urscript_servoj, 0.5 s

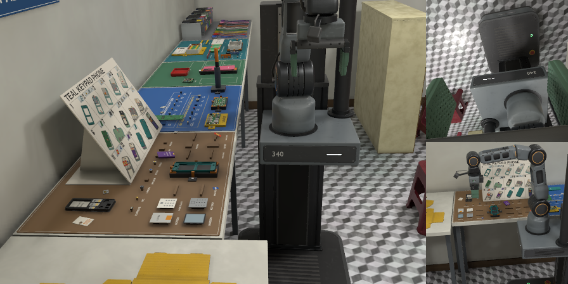R joints -6 -1 96 0 84 6, 429 41 327, 0 0 -100, 0 -100 0, 94. Torso joints 486. Base. Camera 1371 -40 580, -90 -16 -41, -15 99 -6
servoj([-0.1106, -0.0115, 1.6785, -0.0001, 1.4734, 0.1100])
rq_move(0)
set_torso([0.486])
set_base([0.000, 0.000, 0.0000])

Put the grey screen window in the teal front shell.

servoj([0.1065, 0.1362, 1.7177, 0.0019, 1.2888, -0.1162])
rq_move(87)
set_base([0.000, 0.000, -0.0007])
